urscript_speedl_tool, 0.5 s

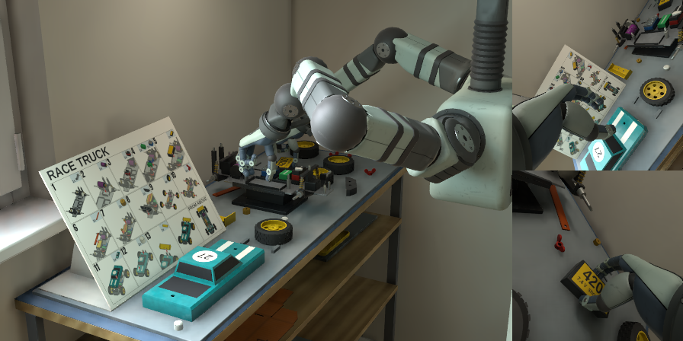R 70 737 2062, 0 100 -1, -96 0 27, 41, tips 13 12 104, 20 66 105, 5 66 105, -8 34 53. L -2 561 1505, 0 100 0, 76 0 -65, 41, tips 12 -13 104, 20 -66 105, 5 -66 105, -9 -33 55. Base. Camera 772, 0 35 94, 100 1 0

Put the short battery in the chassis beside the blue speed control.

speedl(in_tool([0.000, -0.001, -0.068, 0.00, 0.00, 0.00]), a=5) # right
rq_move(171) # right
set_thumb([-0.001, 0.003, -0.002]) # right
set_index([0.001, -0.006, -0.001]) # right
set_middle([-0.002, -0.006, -0.003]) # right
set_ring([0.000, 0.000, -0.007]) # right
speedl(in_tool([0.000, 0.000, 0.000, 0.00, 0.00, 0.00]), a=5) # left
rq_move(126) # left
set_thumb([0.000, 0.000, 0.000]) # left
set_index([0.000, 0.000, 0.000]) # left
set_middle([0.000, 0.000, 0.000]) # left
set_ring([0.000, 0.000, 0.000]) # left
set_base([0.000, 0.000, 0.000])
